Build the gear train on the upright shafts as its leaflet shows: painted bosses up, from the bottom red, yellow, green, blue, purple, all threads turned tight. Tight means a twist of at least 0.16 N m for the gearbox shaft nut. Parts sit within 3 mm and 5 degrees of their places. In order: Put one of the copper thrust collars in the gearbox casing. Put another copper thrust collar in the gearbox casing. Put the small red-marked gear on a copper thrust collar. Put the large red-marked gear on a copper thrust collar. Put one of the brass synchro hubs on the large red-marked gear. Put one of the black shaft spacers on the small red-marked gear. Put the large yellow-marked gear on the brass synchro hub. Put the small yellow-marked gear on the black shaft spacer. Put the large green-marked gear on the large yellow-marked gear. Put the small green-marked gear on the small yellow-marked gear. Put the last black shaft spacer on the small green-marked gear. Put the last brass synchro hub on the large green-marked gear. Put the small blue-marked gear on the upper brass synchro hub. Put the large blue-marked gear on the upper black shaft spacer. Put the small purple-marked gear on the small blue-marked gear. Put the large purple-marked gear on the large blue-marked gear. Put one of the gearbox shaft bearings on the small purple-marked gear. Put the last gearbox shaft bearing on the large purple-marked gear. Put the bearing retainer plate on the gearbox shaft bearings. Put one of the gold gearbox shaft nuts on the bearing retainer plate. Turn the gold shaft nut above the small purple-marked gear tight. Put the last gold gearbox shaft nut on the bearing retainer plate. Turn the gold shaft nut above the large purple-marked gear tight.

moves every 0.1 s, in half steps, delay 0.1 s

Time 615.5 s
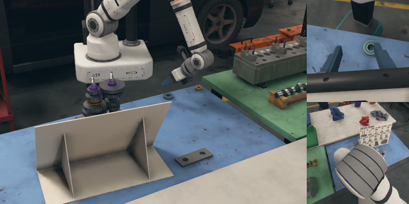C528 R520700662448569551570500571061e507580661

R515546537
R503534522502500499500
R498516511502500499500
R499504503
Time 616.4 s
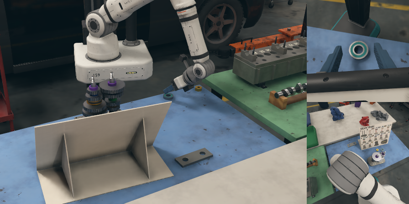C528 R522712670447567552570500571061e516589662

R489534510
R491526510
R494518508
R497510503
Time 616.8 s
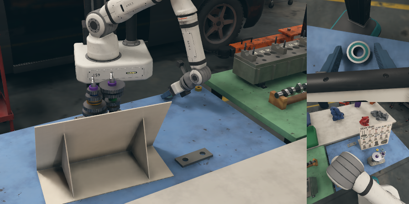C528 R519719673447567552570500571061e519593660

hold
hold
R500500500500500500468
hold
hold
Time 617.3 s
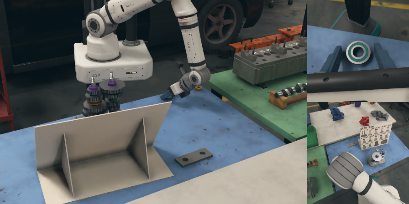C528 R519720673447567552570500571061e519594660

hold
hold
hold
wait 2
R502482499
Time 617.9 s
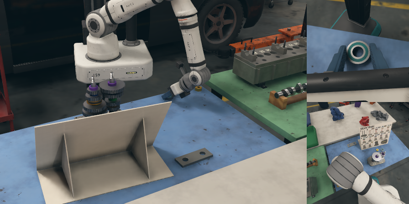C528 R519720673447567552570500571044e519594660

R500462494
R486442484
R470426470
R455416456
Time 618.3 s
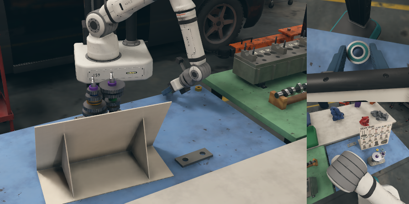C528 R518712671447567552571500571044e515588661

R444414450500502500500
R439416445
R435416442501500502500
R435418442
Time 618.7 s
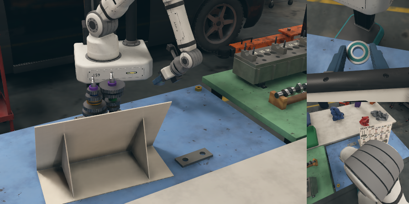C528 R507694660449568553572500570044e500574660

R435418440
R434420438
R436422438
R433424436
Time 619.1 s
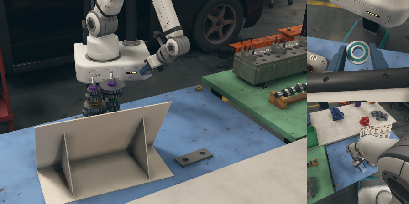C528 R493676647449568553572499570044e484565660

R430428433
R427432430
R426438428
R421450426
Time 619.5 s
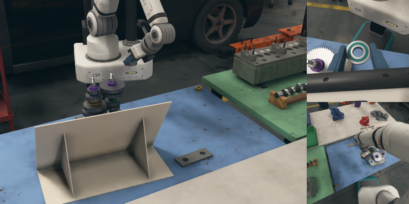C528 R478660632449568553572499570044e472559661

R417462425
R414480424
R414498424
R425516437
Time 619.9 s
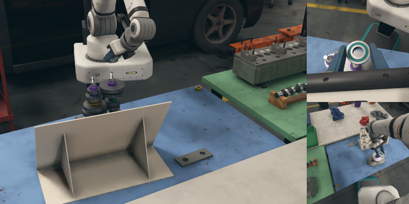C528 R461652616449567553572499570044e464560657

R439530453
R460534471
R478530484
R492518494
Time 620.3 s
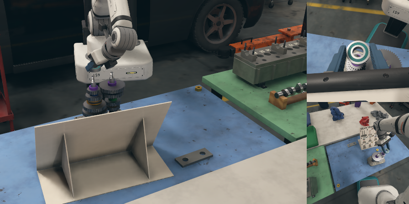C528 R447657605448567553571499570044e459564648

R497506499
hold
hold
R500508500
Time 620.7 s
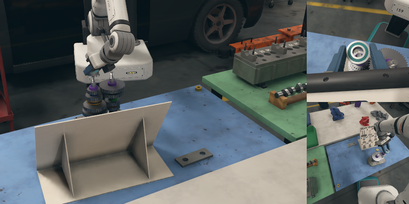C528 R446659605448567553571500570044e459565647

R500518500
R500524500
R500528500
R500528500
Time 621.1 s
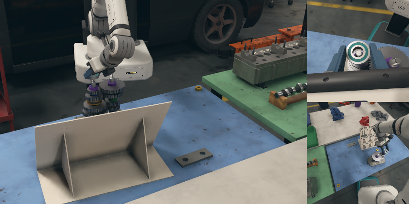C528 R446664605448567553571500570044e460566645

R500528500
R500528500
R501526502
R500522500
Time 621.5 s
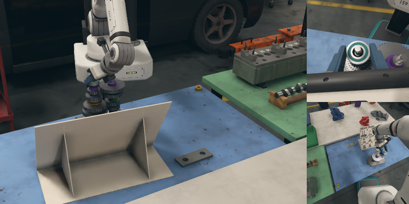C528 R446670605448567553571500570044e460569642

R500516500
hold
hold
R500500500
hold
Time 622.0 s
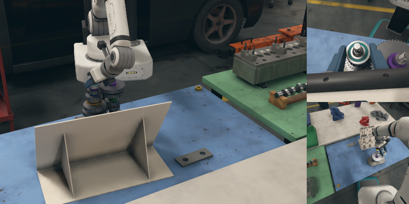C528 R446672605448567553571500570044e461570641

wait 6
R500500500500500500511
hold
hold
hold
hold
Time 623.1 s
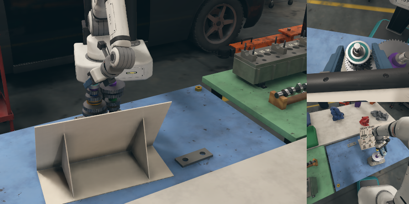C528 R446672605448567553571500570055e461570641

hold
R509490490
R517482477500498500500
R520486455500492500500
R517498433500484500500
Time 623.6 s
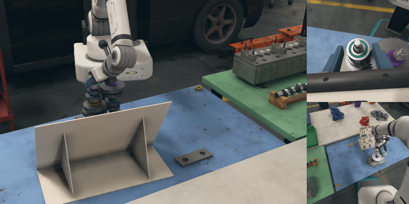C528 R448671602448567553571500571055e462571640

R503524416500474500500
R485548408501464502506
R467572412501458502500
R456588422500454500500
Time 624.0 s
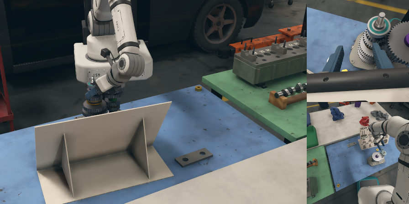C528 R449675585439567542557500582055e465580632

R447596438497448499500
R445598451497446499500
R450590467500452500500
R459576478500460500500
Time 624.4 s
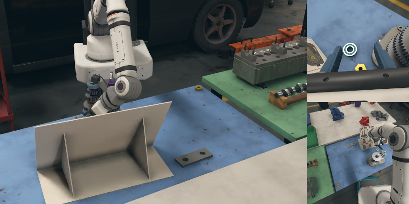C528 R439695571428567518523500597061e465590624

R469558490497470499500
R480540496497480499500
R491520499
hold
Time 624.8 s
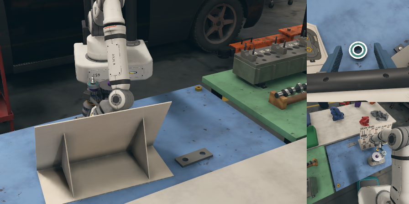C528 R432708567426567501501500600061e463594621

R499500503500500500500
R499500503
hold
hold
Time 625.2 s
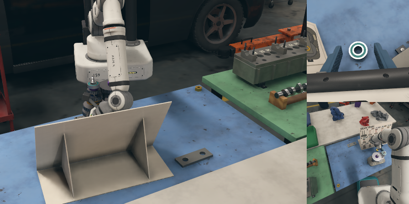C528 R431709567426567500500500600061e463594621

R491518499
R483536500
R480542498
R485536499
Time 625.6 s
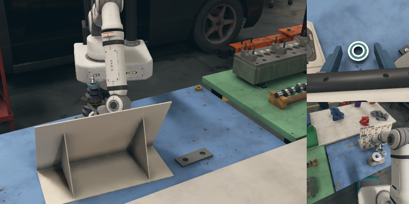C528 R429714567426567500500500600061e462597619

R489528500
R492518501
R494508500
R498502501
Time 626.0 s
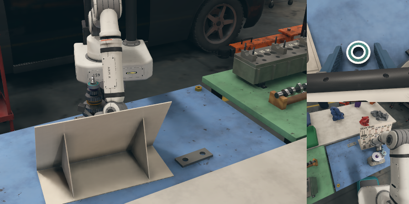C528 R427720567426567500500500600061e461602616

hold
R501500502500500500468
hold
hold
hold
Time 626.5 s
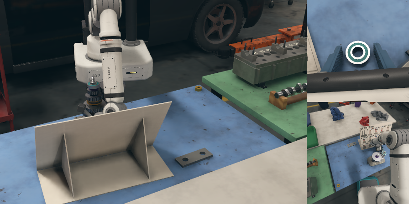C528 R427720567426567500500500600059e461602616

hold
hold
hold
hold
R502484499
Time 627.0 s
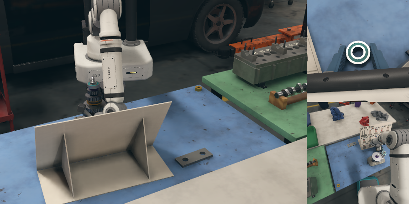C528 R427720567426567500500500600044e461602616

R506464500
R515442505
R525426512
R541412520
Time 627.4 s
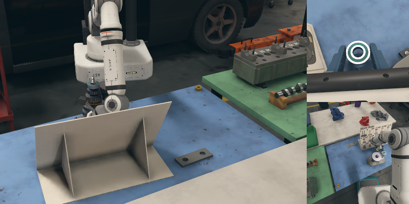C528 R429711568426567500500500600044e462597619

R553406524
R560406528
R565408528
R565408528
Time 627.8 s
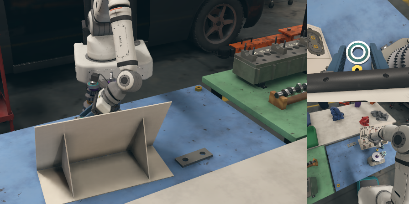C528 R441691573426567499500500600044e466582630

R562408531
R558410539
R555412549
R549418561
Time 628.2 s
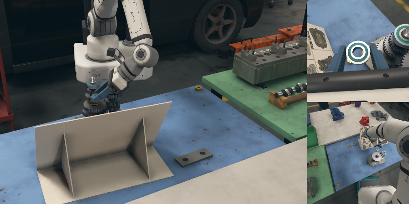C528 R454671581426567499499500600044e470571643

R541426575
R531440589500502500500
R521458596
R510484590
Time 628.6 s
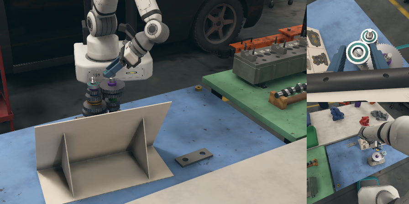C528 R462656598426567499500501600044e470560660

R502506573
R497522546
R495526523
R498516507
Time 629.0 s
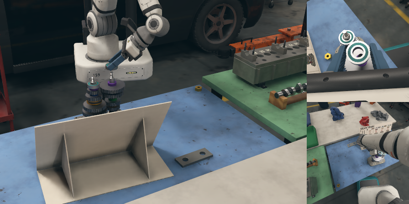C528 R462658612426567500500500600044e469555669

R499506503
hold
hold
R500508500
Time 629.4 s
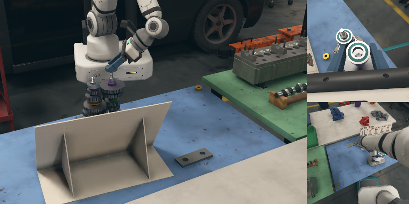C528 R462660613426567500500500600044e469555669

R500516500
R502522499
R502526499
R500528500
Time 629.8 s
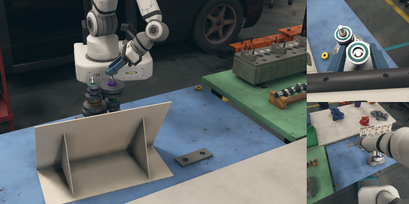C528 R462663613426567500500500600044e470556667

R500530500
R500530500
R501526502
R500520500
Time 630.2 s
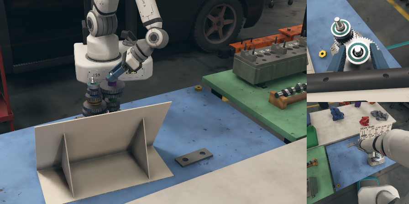C528 R462670613426567500500500600044e473559663

R500514500
R500508500
hold
hold
R500500500
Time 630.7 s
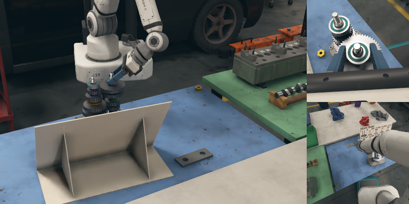C528 R462672613426567500500500600044e474560661

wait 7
R500500500500500500510
hold
hold
hold
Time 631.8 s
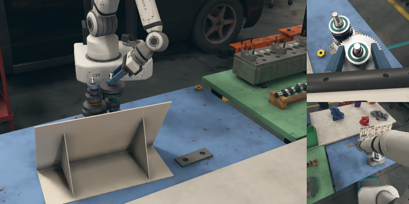C528 R462672612426567500500500600054e474560661

hold
hold
R513490500
R529482498499498498500
R550482487500492494500
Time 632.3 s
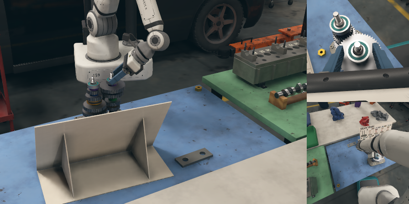C528 R464671612426567500500500600054e474560661

R569488472502486487500
R585506451502480480500
R597524437502478474511
R598534430503478473500
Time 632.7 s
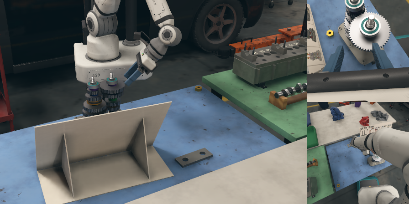C528 R480671605434575492488500599054e478561663

R598540430505480473500
R598544430505482471500
R596546430505484471500
R595546431507486472500
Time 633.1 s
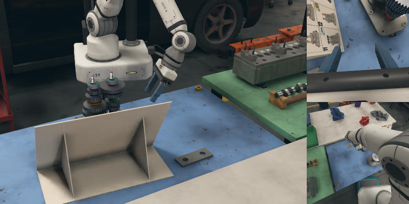C528 R502679590453587488474500597065e485568655

R595548431509486471500
R594550429509486471500
R589552429509486471500
R582558427510484469500
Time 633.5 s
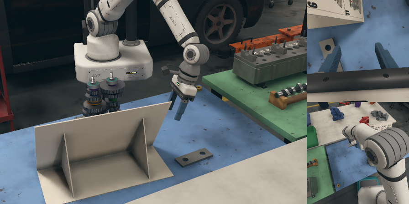C528 R523690575472596491464499593065e491580644

R574562426510482469500
R556562436512482473500
R535560450511482477500
R517550469507486483500
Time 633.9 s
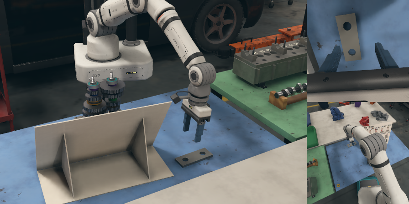C528 R537703561493600498452499588065e495599632

R505538485504492488500
R501520496
R499506498
hold
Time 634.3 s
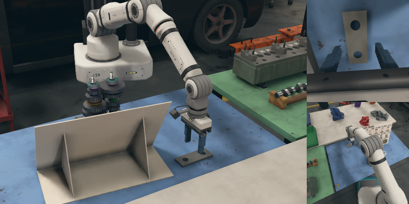C528 R539710558500600500448500585065e495607627

hold
R501522497499502498500
R503544497499504498500
R502550499
R502542499
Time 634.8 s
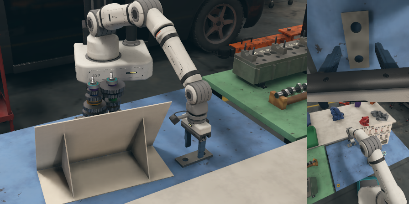C528 R539714557500600500449500586065e495610626

R500530500
R500522500
hold
R500502500
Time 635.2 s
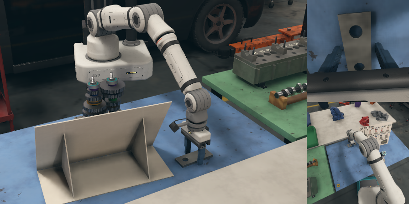C528 R539722557500600500449500586065e496615624

R500502500498500501467
hold
R500502500500500500500
hold
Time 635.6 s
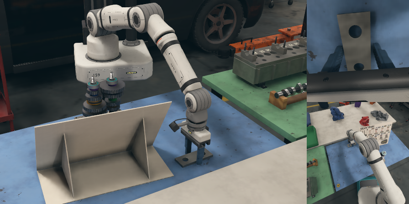C528 R539722557500600500449500586053e497615624

hold
hold
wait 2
R501484502
R500464506
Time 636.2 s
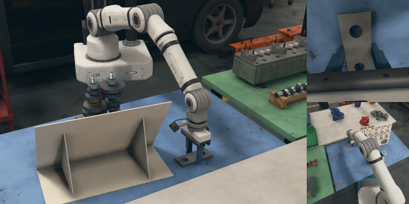C528 R539722557500600500449500586049e497615624

R497438527
R492424549
R484412565
R472410571
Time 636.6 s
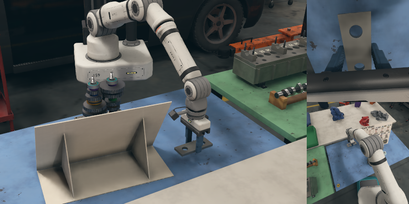C528 R539711563500600499449501586049e495603629

R457410572
R445412568
R434416559
R423420552
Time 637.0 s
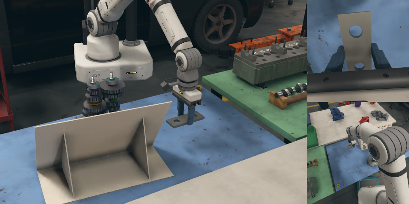C528 R530692578501600499449501586049e487580642

R414426545
R408430540
R402434536
R398438536
